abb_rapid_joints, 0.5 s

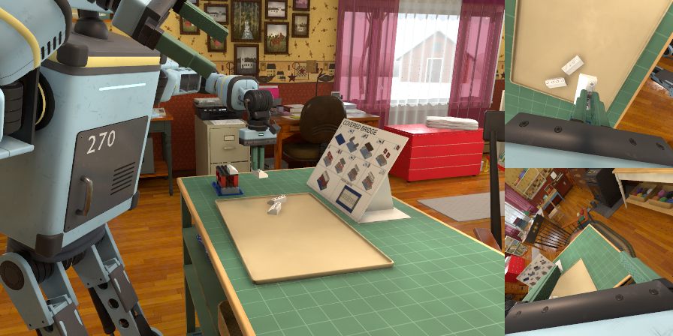R joints 91 59 -27 125 81 -87 -122, 457 -254 511, 74 40 -54, 20 -90 -39, 110. L joints 80 92 -75 128 -96 81 -12, 311 428 160, 0 -1 -100, -75 -66 1, 9. Torso joints 480. Base. Camera 692 -797 501, -30 92 -26, 95 31 0
T_ROB_R: MoveAbsJ [91.2,59.3,-27.1,125.4,81.1,-87.0,-122.0], vmax, fine, tool0;
T_ROB_R: g_MoveTo 110.0;
T_ROB_L: MoveAbsJ [80.0,92.3,-74.9,128.2,-95.6,80.5,-12.1], vmax, fine, tool0;
T_ROB_L: g_MoveTo 8.8;
Set_torso [480.2];
Set_base [0.0,0.0,0.0];

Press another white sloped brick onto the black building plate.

T_ROB_R: MoveAbsJ [91.5,59.2,-27.1,125.4,81.1,-87.3,-121.9], vmax, fine, tool0;
T_ROB_L: MoveAbsJ [82.2,115.3,-83.4,125.5,-89.5,71.8,-42.6], vmax, fine, tool0;
T_ROB_L: g_MoveTo 0.1;
